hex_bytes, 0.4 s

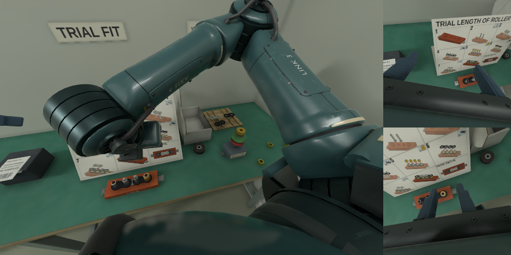R -126 261 228, -9 82 56, 99 1 14, 38. L -445 176 224, 11 71 70, 99 -1 -15, 110. Base. Head -29 42. Camera 510, 0 67 74, 100 0 0

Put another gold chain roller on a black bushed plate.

A50BE7978691741A56A81800800800800800800000800800800800800
